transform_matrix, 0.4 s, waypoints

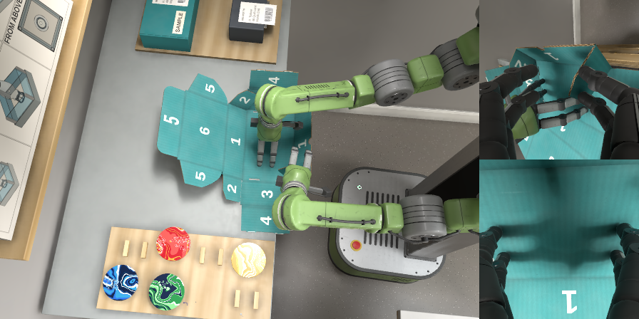R 569 -24 14, 1 0 -100, -7 100 0, 126, tips 18 -75 146, 18 75 146, -18 75 146, -18 -74 146. L 478 72 100, -5 -71 -70, 9 70 -71, 47, tips 18 30 146, 18 -33 147, -18 -33 147, -18 33 147. Base. Camera 572 504 1287, 5 -34 -94, -99 -14 0
right matrix: -0.998 -0.069 0.009 0.569 -0.069 0.998 0.000 -0.024 -0.009 -0.001 -1.000 0.014; gripper: 0.126; thumb: 0.018 -0.075 0.146; index: 0.018 0.075 0.146; middle: -0.018 0.075 0.146; ring: -0.018 -0.074 0.146
left matrix: -0.995 0.087 -0.052 0.478 0.098 0.697 -0.711 0.072 -0.026 -0.712 -0.702 0.100; gripper: 0.047; thumb: 0.018 0.030 0.146; index: 0.018 -0.033 0.147; middle: -0.018 -0.033 0.147; ring: -0.018 0.033 0.147
base: 0.000 0.000 0.000

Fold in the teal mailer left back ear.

right matrix: -0.998 -0.068 0.002 0.566 -0.068 0.998 -0.002 -0.023 -0.002 -0.002 -1.000 -0.001; gripper: 0.119; thumb: 0.018 -0.065 0.150; index: 0.018 0.072 0.148; middle: -0.018 0.071 0.148; ring: -0.018 -0.069 0.148
left matrix: -0.981 0.093 0.172 0.530 -0.062 0.689 -0.722 0.138 -0.186 -0.719 -0.670 0.112; gripper: 0.050; thumb: 0.018 0.033 0.146; ring: -0.018 0.033 0.146
